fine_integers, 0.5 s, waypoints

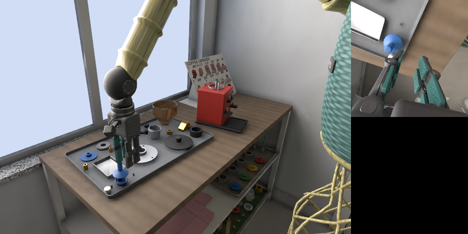R 680 144 917, 0 -1 -100, -98 20 0, 32. Base. Camera 301 628 1327, 38 -83 -42, -91 -42 1
68020,14376,91676,19821,-24289,42,3223,0,0,0

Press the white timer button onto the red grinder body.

73973,18166,84014,18439,-25516,59,2485,6,1,-2
